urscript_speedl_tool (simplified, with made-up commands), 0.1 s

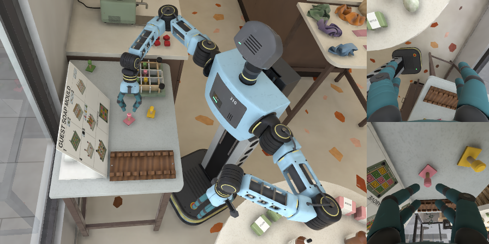R -82 1072 807, 3 91 -41, 100 0 5, 29, tips 19 -23 131, 19 23 131, -19 22 131, -19 -22 131. L 264 981 342, 0 100 0, -89 0 -46, 112, tips 19 66 131, 19 -66 131, -19 -66 131, -19 66 131. Base. Camera 2031, 13 81 57, 99 -16 0

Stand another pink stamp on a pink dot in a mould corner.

right: speedl(in_tool([-0.012, -0.002, 0.040, 0.05, 0.00, 0.03]), a=5)
right: rq_move(188)
right: set_thumb([0.000, 0.000, 0.000])
right: set_index([0.000, 0.000, 0.000])
right: set_middle([0.000, 0.000, 0.000])
right: set_ring([0.000, 0.000, 0.000])
left: speedl(in_tool([0.000, 0.000, 0.000, 0.00, 0.00, 0.00]), a=5)
left: rq_move(0)
left: set_thumb([0.000, 0.000, 0.000])
left: set_index([0.000, 0.000, 0.000])
left: set_middle([0.000, 0.000, 0.000])
left: set_ring([0.000, 0.000, 0.000])
set_base([0.000, 0.000, 0.00])
